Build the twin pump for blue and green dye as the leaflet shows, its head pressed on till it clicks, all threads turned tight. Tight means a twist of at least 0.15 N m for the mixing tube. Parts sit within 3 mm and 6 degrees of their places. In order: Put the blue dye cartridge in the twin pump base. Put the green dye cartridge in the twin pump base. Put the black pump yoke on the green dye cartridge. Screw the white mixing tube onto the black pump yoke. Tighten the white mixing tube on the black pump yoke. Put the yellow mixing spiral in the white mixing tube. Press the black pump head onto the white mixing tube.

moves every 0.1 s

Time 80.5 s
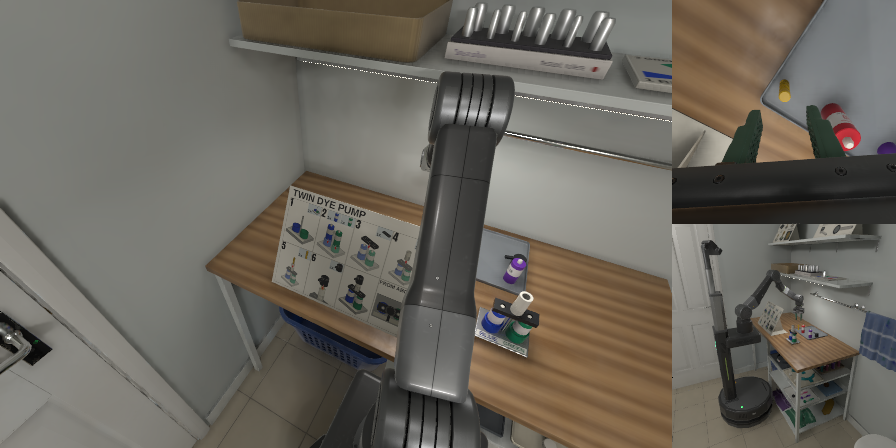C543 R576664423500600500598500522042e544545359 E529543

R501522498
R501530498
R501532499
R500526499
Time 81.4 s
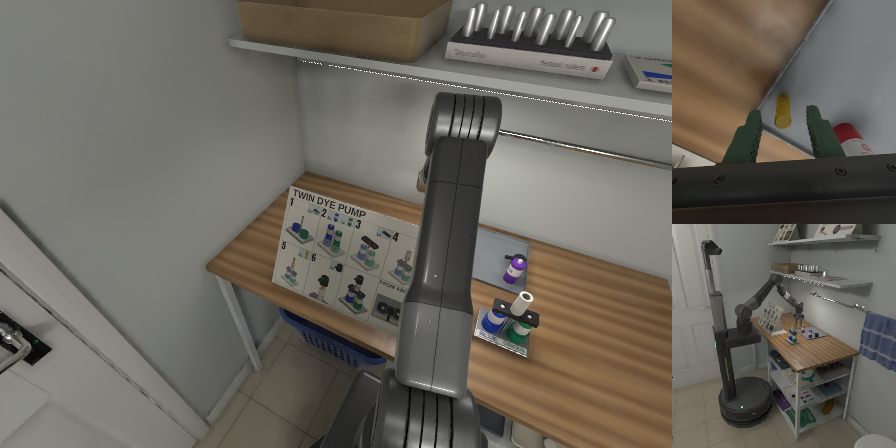C543 R576681422500600500598500522042e546554366 E529543

R500499499500500500460
R500499499500500500460
R500499499500500500461
hold
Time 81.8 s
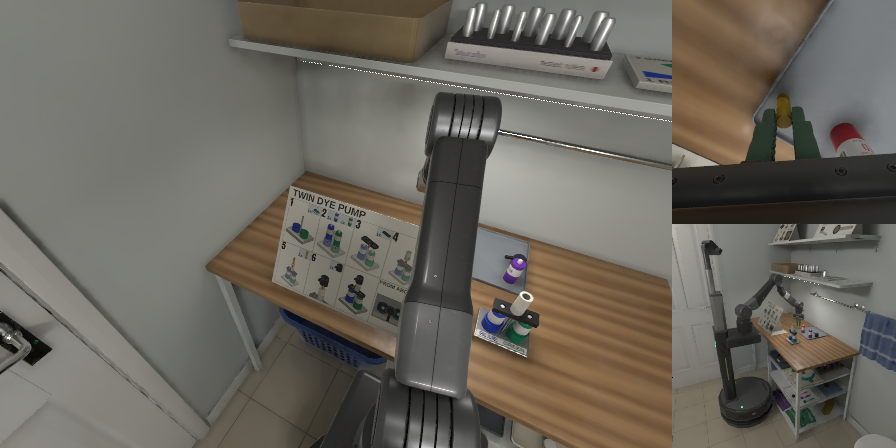C543 R576681422500600500598500522014e546554366 E529543

hold
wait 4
R501486496
R504472491
R510464477
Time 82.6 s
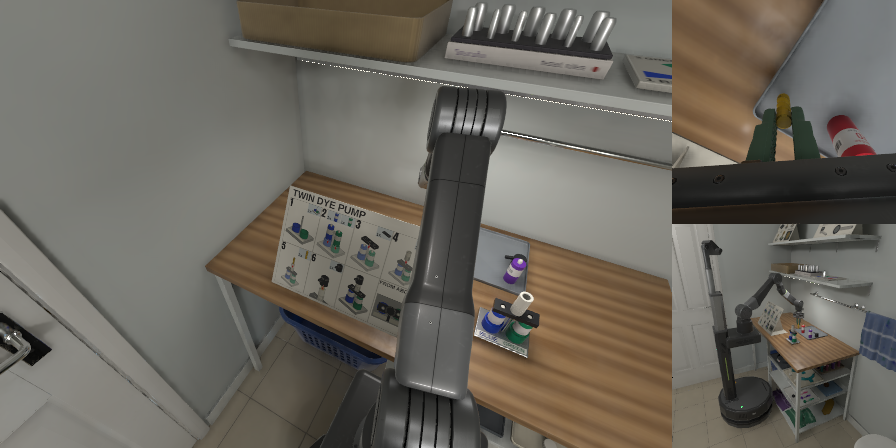C543 R577675421500600500598500522014e546550363 E529543

R515464463
R519464455
R519464453
R519465453
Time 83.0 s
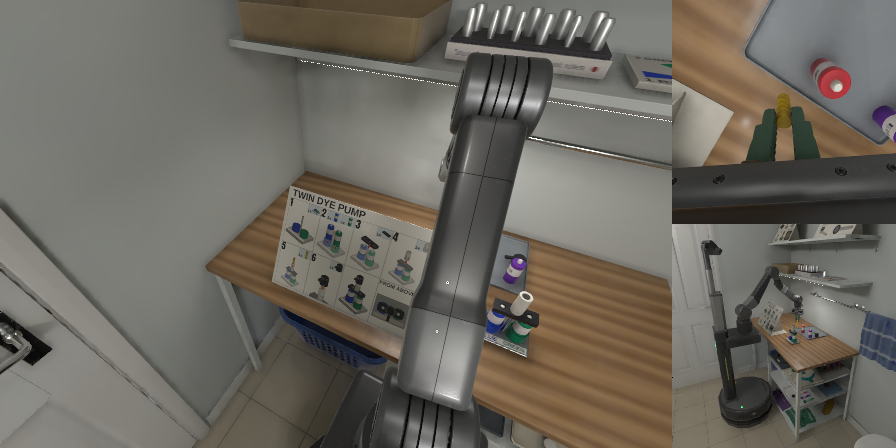C543 R584660403500600501598500522014e548535348 E529543

R519465454
R520466453
R520467452
R521471450
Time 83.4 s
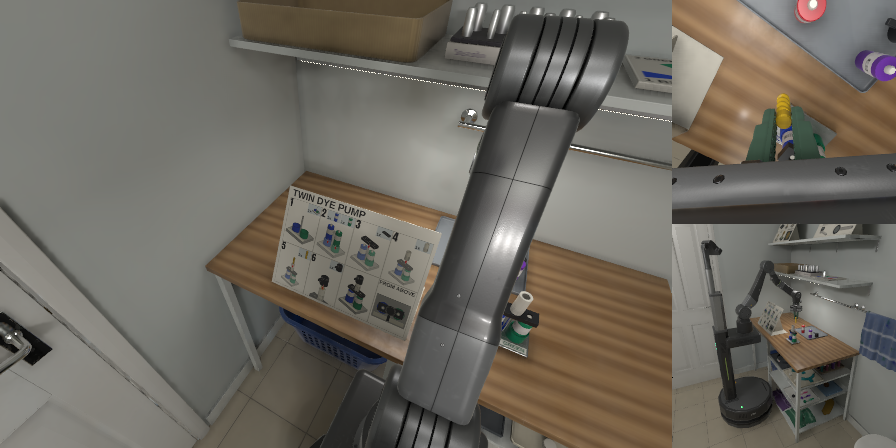C543 R593645384500600501598500522014e550523331 E529543

R521476448
R522482447
R521487449500500500500
R517493458
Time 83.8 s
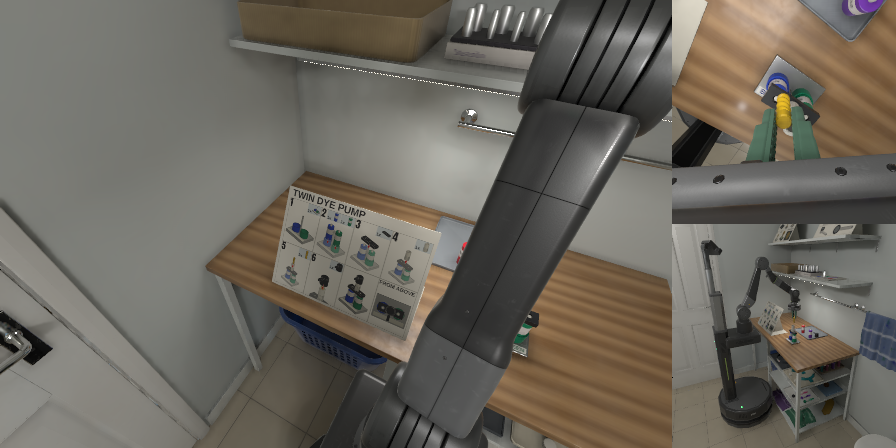C543 R602637362500600501598500522014e551516316 E529543

R512497469
R506499484
R502499495
hold
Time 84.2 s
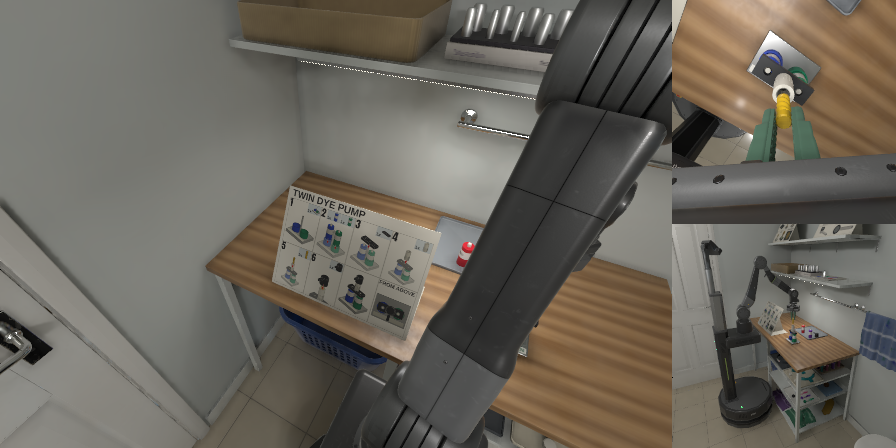C543 R606636354500600501598500522014e552514312 E529543

hold
hold
hold
R499503499
R499507499
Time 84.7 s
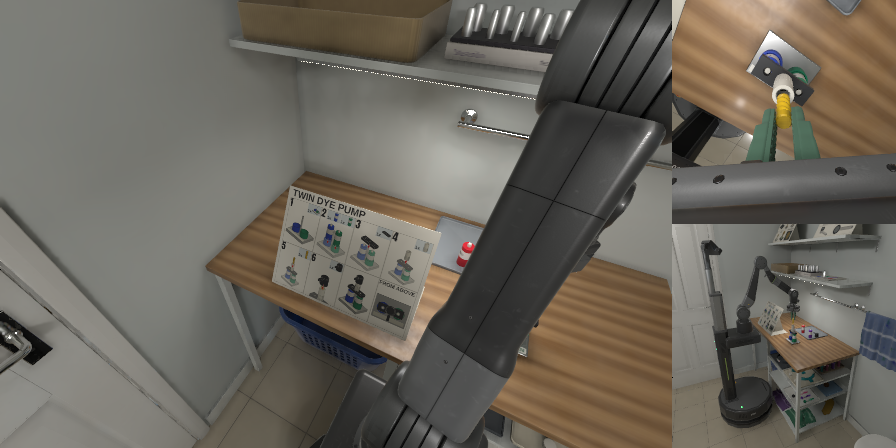C543 R606636354500600501598500522014e552515312 E529543

R499509499
R499509500
R499511500
R499513500
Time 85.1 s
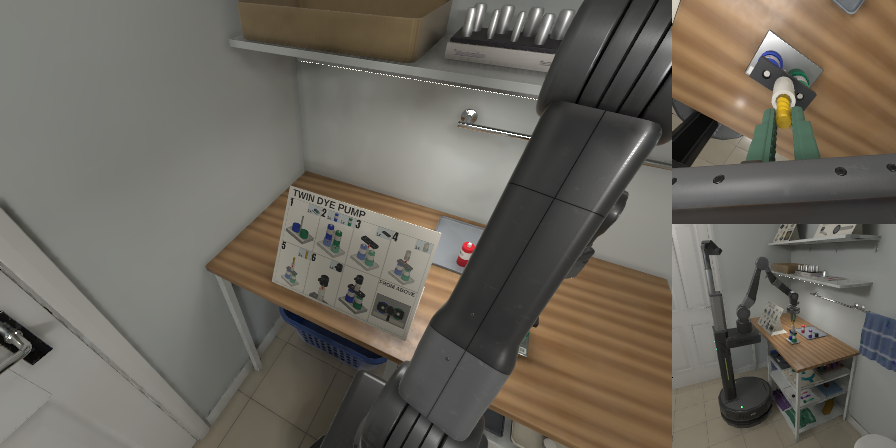C543 R606642354500600500598500522014e554516315 E529543

R499515499
R499515499
R499514499
R499511499
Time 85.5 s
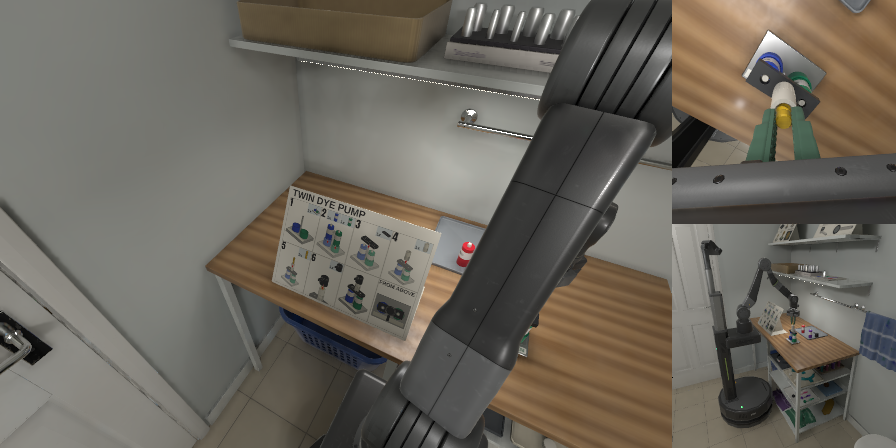C543 R606648353500600500598500522014e557518318 E529543

R499506499
hold
hold
R500500500500500500516
hold
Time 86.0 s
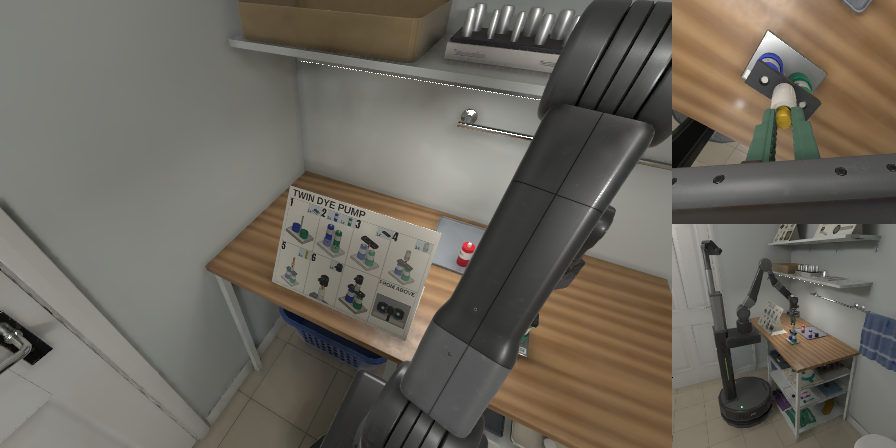C543 R606649354500600500598500522014e558519320 E529543

hold
hold
R499499499
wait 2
R500486501500496500500
